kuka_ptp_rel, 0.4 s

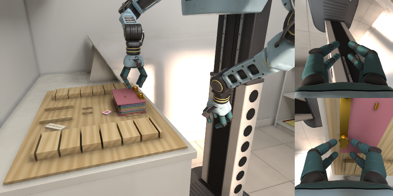R joints 49 52 -90 121 -130 80 -99, 319 -178 885, -1 -7 -100, 99 -14 0, 31, tips 19 -23 131, 19 24 131, -19 24 131, -19 -23 131. L joints 32 45 -114 110 -140 38 3, 74 86 760, -31 -35 -88, 22 -93 29, 19, tips 19 18 131, 19 -18 131, -19 -18 131, -19 18 131. Torso joints 831. Base. Camera 666 633 1140, -43 -84 -34, -89 46 -2

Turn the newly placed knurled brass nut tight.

R: PTP_REL {A1 4.93, A2 -0.59, A3 -5.24, A4 -0.80, A5 -0.16, A6 -3.93, A7 -34.45}
R: GRIP(30.8)
L: GRIP(19.9)
